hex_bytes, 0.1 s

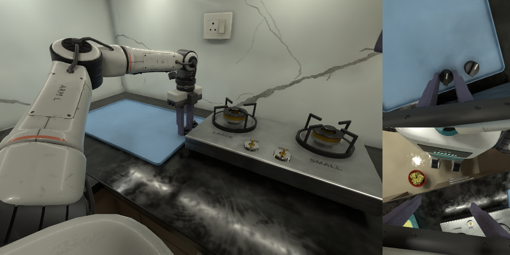R 173 0 69, 0 100 0, -59 0 81, 128. L -24 334 590, -3 100 3, 69 0 72, 34. Base. Head 54 29. Camera 353, 0 48 88, 100 0 0

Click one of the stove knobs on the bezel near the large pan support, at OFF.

8008008008008008000007F6800741801803838FF8800800800800800
